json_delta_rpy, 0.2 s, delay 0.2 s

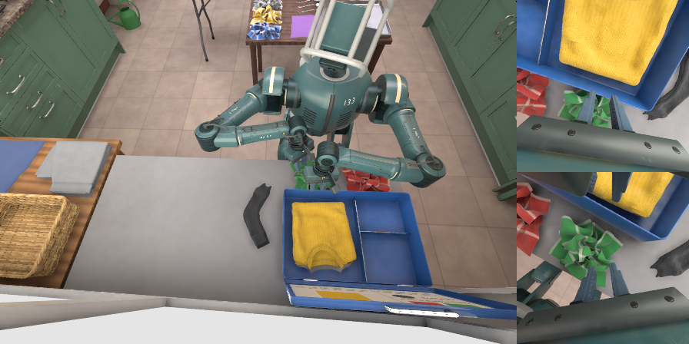R 278 -72 891, 16 18 -97, 73 -68 -1, 25. L 377 -9 914, 10 3 -100, 22 -98 0, 26. Base. Camera 749 -137 1725, -45 -11 -89, -15 99 -5

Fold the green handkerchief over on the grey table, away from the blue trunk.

{"base": {"forward": -13.8, "left": 17.4, "turn_left": -5.8}}
